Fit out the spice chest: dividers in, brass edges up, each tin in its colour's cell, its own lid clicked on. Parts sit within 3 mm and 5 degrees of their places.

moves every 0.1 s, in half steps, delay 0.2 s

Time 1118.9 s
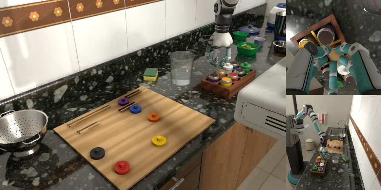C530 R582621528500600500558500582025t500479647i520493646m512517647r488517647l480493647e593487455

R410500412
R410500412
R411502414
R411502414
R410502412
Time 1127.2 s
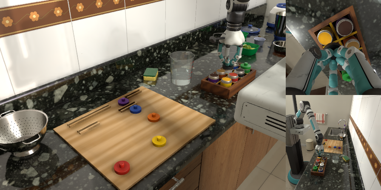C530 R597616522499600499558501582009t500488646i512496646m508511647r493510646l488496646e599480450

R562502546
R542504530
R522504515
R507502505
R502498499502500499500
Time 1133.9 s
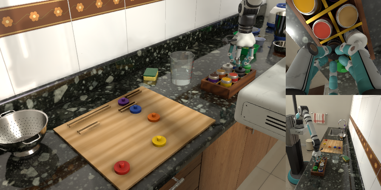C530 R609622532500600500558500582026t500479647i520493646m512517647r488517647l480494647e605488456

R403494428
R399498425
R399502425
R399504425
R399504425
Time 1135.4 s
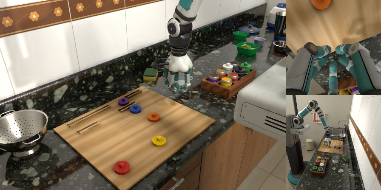C530 R529625476501600500558499581026t500479647i520493646m513517646r488517647l480493647e563476433

R435516453
R458514469
R479512482
R492508493
hold
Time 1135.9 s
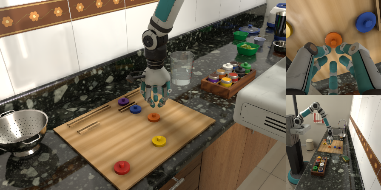C530 R508631461501600500558499581026t500479647i520493646m513517646r488517647l480493647e549482426

hold
hold
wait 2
R505498502
R506500503
hold
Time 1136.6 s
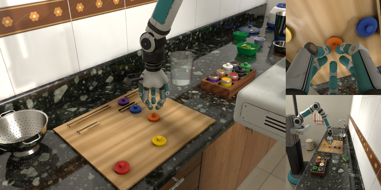C530 R507632460500600500558500582026t500479647i520493646m513517646r488517647l480493647e549482426

hold
R501500502
R501512502
R501526502
R500538500
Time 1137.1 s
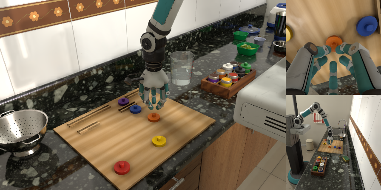C530 R507632461500600500558500582026t500479647i520493646m513517646r488517647l480493647e548483427

R498540501
R500532500
R504518500
R504506500
hold
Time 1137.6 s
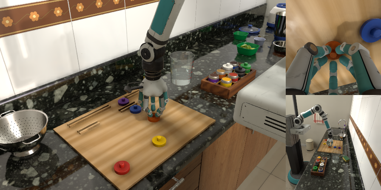C530 R507642461500600500558500582026t500479647i520493646m513517646r488517647l480493647e545490430

hold
Rt500503499i499500500m499500500r501499500l503501499
R503500501t500506499i496501500m497497500r503496500l506502499
hold
Rt500505500i496502500m498496500r503496500l505502500
Rt500504500i495502500m497496500r503496500l504501500
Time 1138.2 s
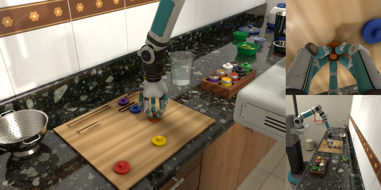C530 R507643461500600500558500582021t500483646i519494647m511516646r489515647l483494647e545490430

R502496499t500504500i495502500m497496500r503496500l505501500
R502488499t500504500i495502500m497496500r503496500l505501500
R503480501t500501499i498500499m499499499r502498498l502501499
R510468506t500507496i490503494m494492494r507491493l509503494
R518460513t500512492i483505488m489485488r511484487l517506488
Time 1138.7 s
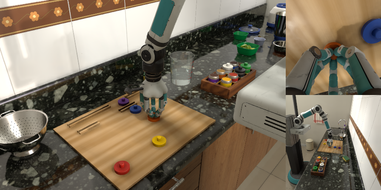C530 R507641461500600500558500582013t500487647i514496648m509512648r491512648l487496648e545489430

R536458528t500515490i479507485m487482486r513481485l521507485
R553460546t500515490r513482485
R571464561
R583468571t500514491
R590470576
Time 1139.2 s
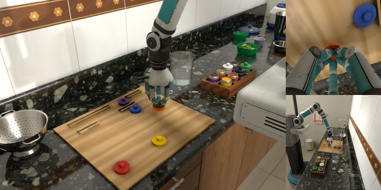C530 R516631469500600500558500582009t500488646i512496646m508511646r492510646l489496646e556481432

R593472577
R591474578
R591476578
R592478579
R592480579
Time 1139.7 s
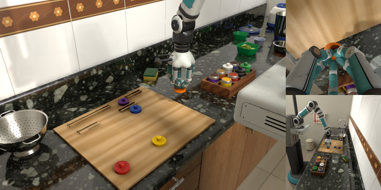C530 R538624488500600500558500582009t500488646i512496646m508511646r492510646l489496646e569478439

R592482579
R593482577
R593484577
R591484578
R588486577
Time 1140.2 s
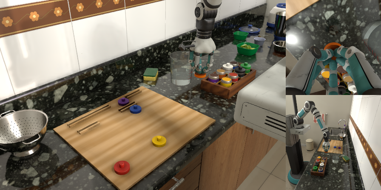C530 R566619513500600500558500582009t500488646i512496646m508511646r492510646l489496646e586480448

R584490573
R572496561
R556500547
R537504530
R519506514
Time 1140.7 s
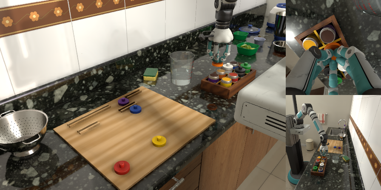C530 R588617532500600499558501582009t500488646i512496646m508511646r492510646l489496646e596488456

R506502503
R502498499
hold
R501498497
hold
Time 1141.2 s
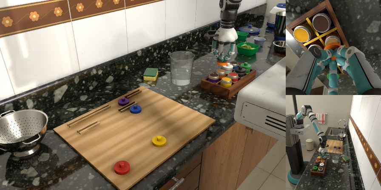C530 R592618536500600500558500582009t500488646i512496646m508511646r492510646l489496646e597490457

hold
R498498497
R497498495
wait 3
R502512495
R502528495
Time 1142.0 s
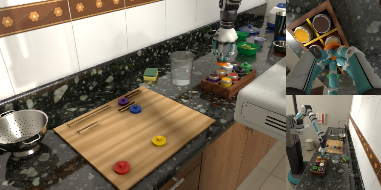C530 R592618535500600500558500582009t500488646i512496646m508511646r492510646l489496646e597490457

R502538495
R501536497
R501528497
R501516497
R501512497
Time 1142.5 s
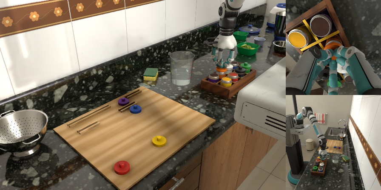C530 R592626535500600500558500582009t500488646i512496646m508511646r492510646l489496646e597494460

R501512497
R501512497
R501516497
R501520497
R500524496
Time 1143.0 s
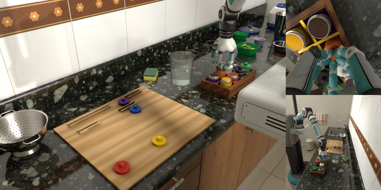C530 R592629535500600500558500582009t500488646i512496646m508511646r492510646l489496646e597496461

R501526497
R501530497
hold
R501528497
R501516497
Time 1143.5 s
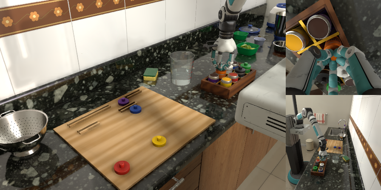C530 R592629535500600501558499582009t500488645i512496645m508510645r492510645l489496645e597497461

R501502497
R501498497
R501494497
hold
hold
hold
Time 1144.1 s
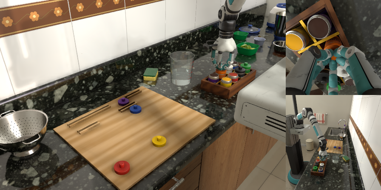C530 R592629535500600500558500582009t500488645i512496645m508511646r492510646l489496646e597496461

hold
R501500497t500513493i482506488m489485488r512484488l518506488
R501502497t500510495i486505492m491488492r509488492l514505492
R502502499t500508496i489504494m493491494r508490494l511504494
R502504499t500506497i491503495m495493495r506492495l509503495
Rt500505497i493503496m496494496r505493495l507503496
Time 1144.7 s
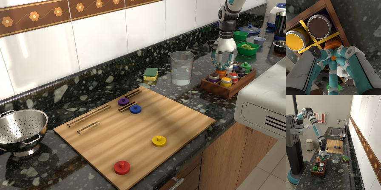C530 R592629535500600500558500582010t500488646i512496646m508511646r492510646l489496646e597496461

Rt500505498i494502497m496495497r505494496l506503497
Rt500504498i495502497m497496498r504495497l505502497
hold
Rt500503498i496501498m498497498r503497498l504502498
Rt500501499i499501499m499499499r501499499l501501499
R501506497t500499500i500500501m500500499r500500499l500500501
Ri501500500m500501500r500501500l499500500
R501502497t500499500m501501500r500501500
R501492497t500499500i501500499m501501500r499501500l499500499
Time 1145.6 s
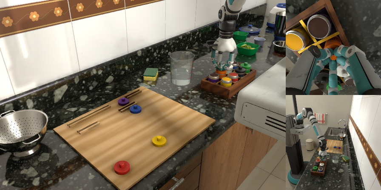C530 R592629535500600500558500582012t500486646i514495646m509512646r491511646l487495646e597496461

R500480496t500497500i503499500m502503500r498503500l497499500
R494470490t500494500i506498500m503505500r496505500l494498500
R486466478t500495500i505499500m503504501r497504500
R469472460
R453480439
